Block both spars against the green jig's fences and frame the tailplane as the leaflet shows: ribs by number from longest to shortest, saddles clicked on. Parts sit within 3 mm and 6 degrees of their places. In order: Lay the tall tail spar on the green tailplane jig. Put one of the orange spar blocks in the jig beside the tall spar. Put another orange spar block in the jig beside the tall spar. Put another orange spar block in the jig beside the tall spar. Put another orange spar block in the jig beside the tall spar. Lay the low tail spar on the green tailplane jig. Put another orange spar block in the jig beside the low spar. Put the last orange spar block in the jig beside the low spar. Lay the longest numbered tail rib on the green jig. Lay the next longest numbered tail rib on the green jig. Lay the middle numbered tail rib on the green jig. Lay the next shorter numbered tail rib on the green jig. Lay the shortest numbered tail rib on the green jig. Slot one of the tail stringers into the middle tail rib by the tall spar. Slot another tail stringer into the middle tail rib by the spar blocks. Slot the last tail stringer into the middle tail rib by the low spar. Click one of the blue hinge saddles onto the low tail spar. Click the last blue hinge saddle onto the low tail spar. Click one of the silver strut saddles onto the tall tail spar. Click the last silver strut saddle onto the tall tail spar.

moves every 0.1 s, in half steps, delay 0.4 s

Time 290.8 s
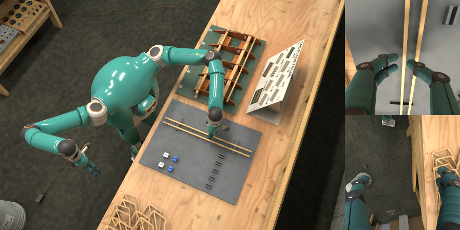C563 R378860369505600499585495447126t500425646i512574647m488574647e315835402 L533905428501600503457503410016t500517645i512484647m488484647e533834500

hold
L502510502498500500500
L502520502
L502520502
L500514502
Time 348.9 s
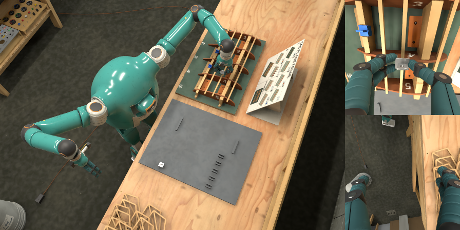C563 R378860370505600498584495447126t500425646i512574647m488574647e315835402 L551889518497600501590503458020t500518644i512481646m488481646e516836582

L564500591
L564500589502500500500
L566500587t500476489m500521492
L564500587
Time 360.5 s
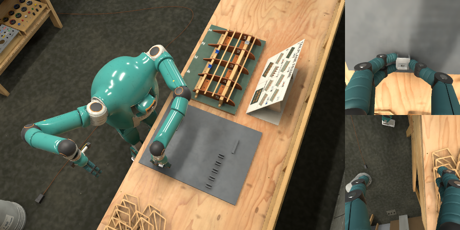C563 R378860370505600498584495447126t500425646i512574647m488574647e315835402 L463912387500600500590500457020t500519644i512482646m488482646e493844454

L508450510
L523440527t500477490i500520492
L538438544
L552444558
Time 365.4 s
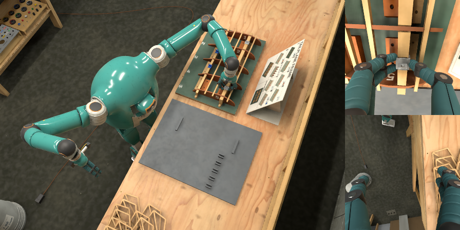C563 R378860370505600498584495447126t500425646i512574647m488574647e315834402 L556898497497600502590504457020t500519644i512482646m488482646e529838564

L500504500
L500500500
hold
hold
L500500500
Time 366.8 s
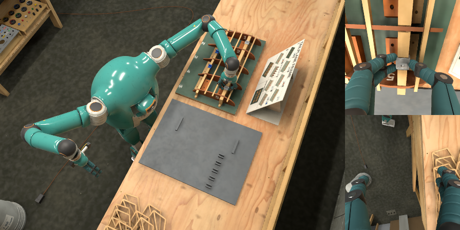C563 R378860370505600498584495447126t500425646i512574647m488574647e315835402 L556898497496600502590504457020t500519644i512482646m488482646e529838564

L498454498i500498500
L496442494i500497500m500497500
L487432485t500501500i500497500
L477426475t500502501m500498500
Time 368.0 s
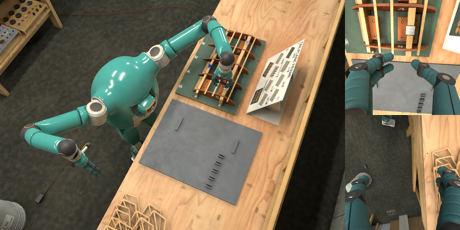C563 R378860370505600498584495447126t500425646i512574647m488574647e315835402 L544871484496600502590504457033t500526645i512476646m488475646e531830553

L439502431500498500500
L447504440
L458502450500500502500
L466504461
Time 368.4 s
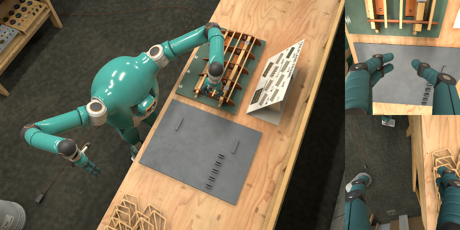C563 R378860370505600498584495447126t500425646i512574647m488574647e315835402 L530869467496600502590504457034t500526645i512475646m488475646e534827538

L477508473
L485510483
L494508492
hold
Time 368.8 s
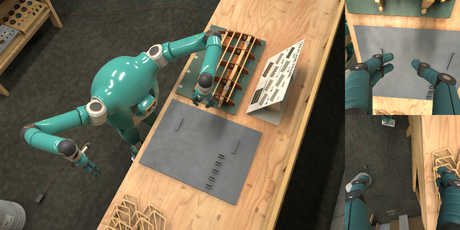C563 R378860369505600498585495447126t500425646i512574647m488574647e315834402 L518870454496600503590505458034t500526645i512475646m488475646e533824524

hold
hold
hold
hold
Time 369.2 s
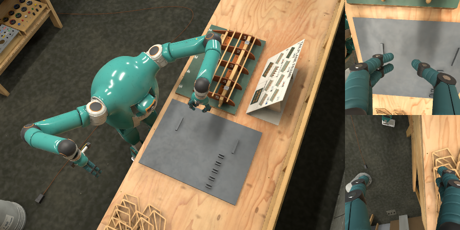C563 R378860370505600498584495447126t500425646i512574647m488574647e315834402 L515871449496600503590505458034t500526645i512475646m488475646e533825519

hold
hold
hold
hold
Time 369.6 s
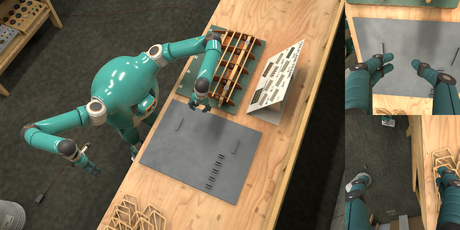C563 R378860370505600498584495447126t500425646i512574647m488574647e315834402 L515872449496600503590505458034t500526645i512475646m488475646e533825519

hold
hold
hold
hold
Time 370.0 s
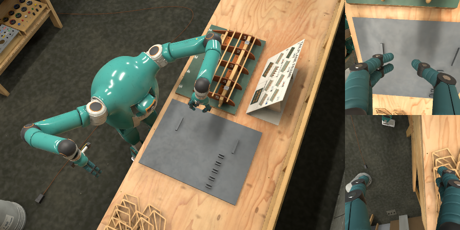C563 R378860370505600498584495447126t500425646i512574647m488574647e315834402 L515872449496600503590505458034t500526645i512475646m488475646e533825519

done
